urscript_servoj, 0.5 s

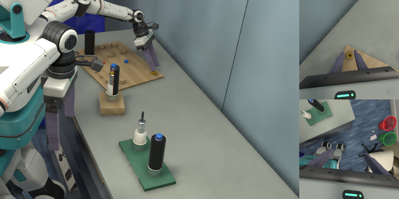R joints 142 63 -97 116 -50 113 -120, 300 -279 1152, 0 0 -100, 0 -100 0, 128. L joints 85 78 -112 47 -47 53 -60, 471 689 813, 44 -10 -89, -23 -97 0, 40. Torso joints 332. Base. Camera 557 -1138 1864, -4 83 -56, 99 12 10
servoj([2.4726, 1.0909, -1.6992, 2.0192, -0.8724, 1.9732, -2.0922]) # right
rq_move(0) # right
servoj([1.4827, 1.3581, -1.9602, 0.8158, -0.8143, 0.9311, -1.0388]) # left
rq_move(174) # left
set_torso([0.332])
set_base([0.000, 0.000, 0.0000])

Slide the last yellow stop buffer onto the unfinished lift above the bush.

servoj([1.4597, 1.3484, -1.9578, 0.8072, -0.7969, 0.9170, -1.0481]) # left
set_base([0.000, 0.000, -0.0003])
